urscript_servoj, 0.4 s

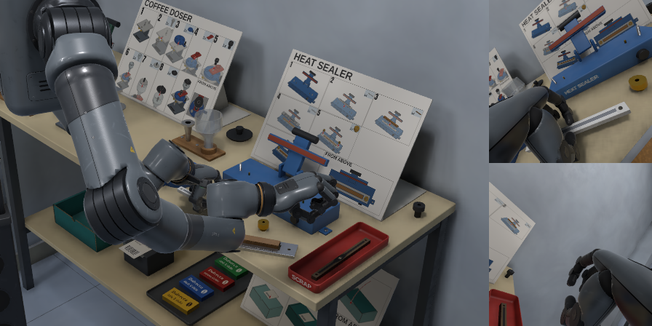R joints -5 58 -44 101 -70 -49 127, 521 -289 167, 70 -11 -71, 70 -10 71, 6, tips 17 30 107, 25 62 109, 6 44 75, -13 41 66. L joints 5 11 -70 85 -34 -89 112, 389 15 24, 13 4 -99, -79 -60 -13, 2, tips 17 -31 107, 25 -56 109, 6 -44 64, -13 -42 57. Torso joints 796. Base. Camera -170 -1378 1001, 37 79 -50, 91 -41 2
servoj([-0.0960, 1.0123, -0.7709, 1.7569, -1.2251, -0.8507, 2.2239]) # right
rq_move(238) # right
set_thumb([0.017, 0.030, 0.107]) # right
set_index([0.025, 0.062, 0.109]) # right
set_middle([0.006, 0.044, 0.075]) # right
set_ring([-0.013, 0.041, 0.066]) # right
servoj([0.0869, 0.1999, -1.2139, 1.4848, -0.5959, -1.5540, 1.9634]) # left
rq_move(249) # left
set_thumb([0.017, -0.031, 0.107]) # left
set_index([0.025, -0.056, 0.109]) # left
set_middle([0.006, -0.044, 0.064]) # left
set_ring([-0.013, -0.042, 0.057]) # left
set_torso([0.796])
set_base([0.000, 0.000, 0.0000])

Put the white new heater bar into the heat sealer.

servoj([-0.0953, 1.0111, -0.7715, 1.7556, -1.2261, -0.8507, 2.2249]) # right
servoj([0.0824, 0.2048, -1.2059, 1.5290, -0.5979, -1.5818, 1.9348]) # left
rq_move(255) # left
set_thumb([0.018, -0.038, 0.105]) # left
set_index([0.024, -0.050, 0.105]) # left
set_middle([0.006, -0.045, 0.063]) # left
set_ring([-0.013, -0.043, 0.056]) # left
set_base([0.000, 0.000, -0.0002])
